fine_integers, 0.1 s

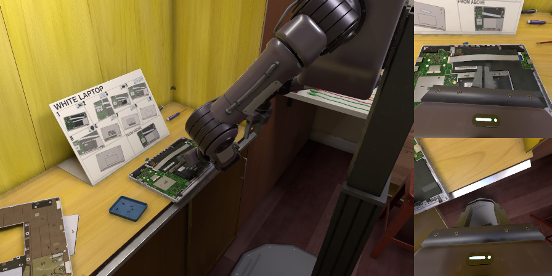R 324 -153 845, 16 -5 -99, -32 -95 0, 50. L 489 94 800, 80 -13 -59, -16 -99 0, 3. Base. Camera -65 881 1501, 42 -73 -54, -85 -52 5
32361,-15294,84468,30621,-5021,2656,5043,48858,9396,80019,27249,-2163,13935,344,0,0,0

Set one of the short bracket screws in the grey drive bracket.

32359,-15276,84469,30612,-5017,2652,5042,48863,8739,79944,27247,-2161,13935,555,6,9,-3
